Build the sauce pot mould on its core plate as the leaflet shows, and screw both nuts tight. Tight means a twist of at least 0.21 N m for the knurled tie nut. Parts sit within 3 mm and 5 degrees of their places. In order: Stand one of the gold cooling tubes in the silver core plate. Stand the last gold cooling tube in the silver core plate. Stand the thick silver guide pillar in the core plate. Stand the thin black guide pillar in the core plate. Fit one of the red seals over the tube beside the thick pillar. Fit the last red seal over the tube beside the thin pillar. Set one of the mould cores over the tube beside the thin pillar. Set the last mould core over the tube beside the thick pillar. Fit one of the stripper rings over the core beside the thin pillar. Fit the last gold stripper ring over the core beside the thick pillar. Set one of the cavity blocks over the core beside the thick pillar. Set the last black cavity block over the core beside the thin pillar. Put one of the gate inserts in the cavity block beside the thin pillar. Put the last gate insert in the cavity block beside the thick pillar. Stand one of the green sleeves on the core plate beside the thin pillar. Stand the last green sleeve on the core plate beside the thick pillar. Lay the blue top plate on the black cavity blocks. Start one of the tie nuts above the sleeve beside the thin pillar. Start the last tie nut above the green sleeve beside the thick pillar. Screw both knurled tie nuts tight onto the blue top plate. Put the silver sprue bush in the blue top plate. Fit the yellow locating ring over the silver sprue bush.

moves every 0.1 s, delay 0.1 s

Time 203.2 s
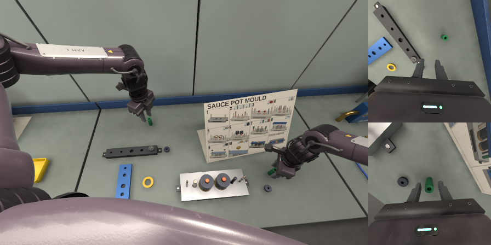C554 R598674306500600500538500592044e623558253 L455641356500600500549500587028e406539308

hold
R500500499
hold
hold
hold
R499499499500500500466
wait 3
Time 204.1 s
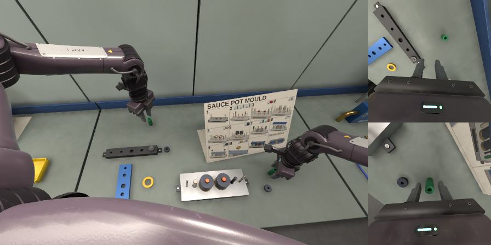C554 R598675306500600500538500592044e623559254 L455641356500600500549500587028e406539309

hold
hold
hold
hold
R500495499
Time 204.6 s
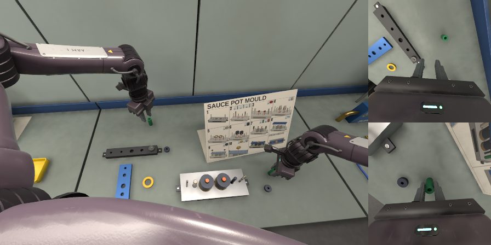C554 R598675306500600500538500592021e623559254 L455641356500600500549500587028e406539309

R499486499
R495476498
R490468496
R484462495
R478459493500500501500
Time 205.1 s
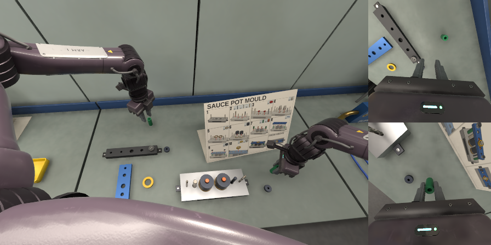C554 R595663305500600500538500592021e625555250 L455641356500600500549500587028e406539308

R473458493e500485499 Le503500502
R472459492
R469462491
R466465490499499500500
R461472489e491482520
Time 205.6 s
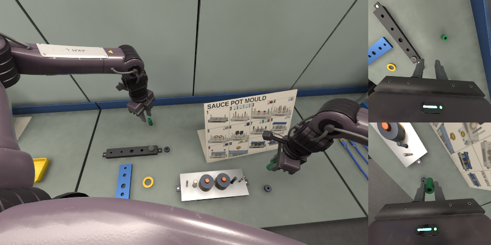C554 R580642301500600501538500592021e626548248 L455642356500600500549500587028e406539309

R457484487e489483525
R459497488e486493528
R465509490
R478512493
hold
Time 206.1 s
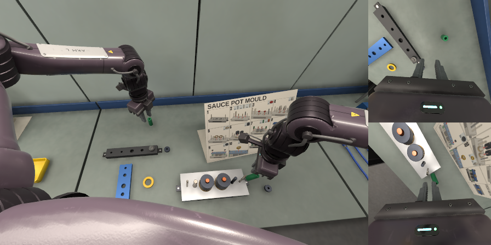C554 R560638295500600500537500593010e620543260 L455642356500600500549500587028e407539309

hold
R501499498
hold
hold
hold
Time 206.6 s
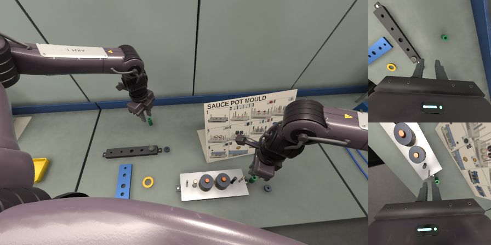C554 R559639295500600500537500593010e619544262 L455642356500600500549500587028e406539309

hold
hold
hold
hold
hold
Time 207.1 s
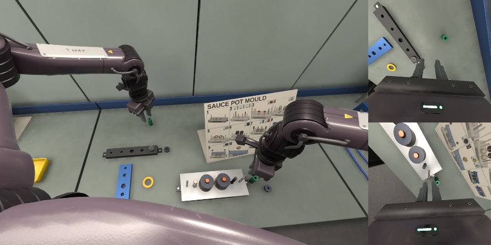C554 R559639295500600500537500593010e619544262 L455642356500600500549500587028e407539309

hold
hold
R505505499500496500534
R511512500500491500500
R516519501501487500500
R521524502501483500500
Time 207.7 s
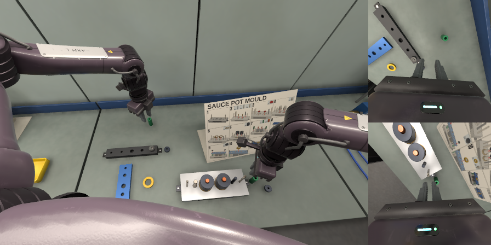C554 R561642295500600500531500595010e620545261 L455642356500600500549500587028e407539309

R524529502500479500500
R523532502500478500500
R518530501501480499500
R512526500501484499500e498506504
R506519500500490500500
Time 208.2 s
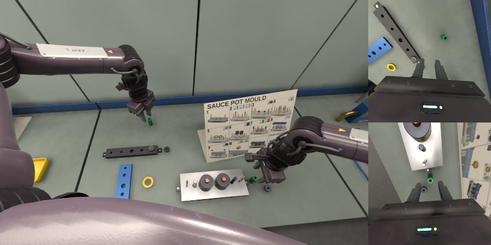C554 R573658297500600500494500600044e622551257 L455642356500600500549500587028e406539309

R502513500500495500500
R500507499
R499503499
hold
hold
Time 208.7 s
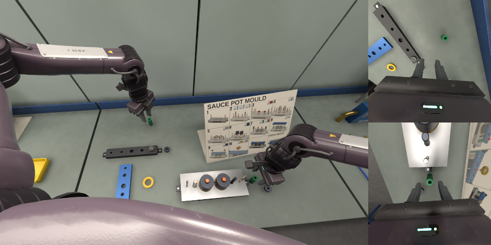C554 R574665297500600500484500599044e621553258 L455642356500600500549500587028e406540309

R500499499
hold
R500500499
R500505499
R500511499
R500516499
R500518499e498516502
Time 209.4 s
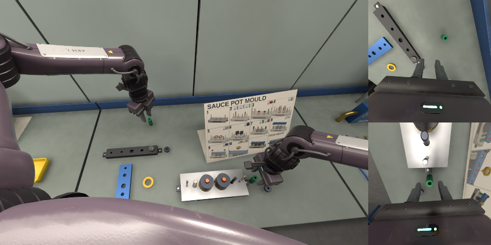C554 R574668298500600500484500599044e621555259 L455642356500600500549500587028e406540309

R500514499
R500509498
R500505499
R500503499
hold
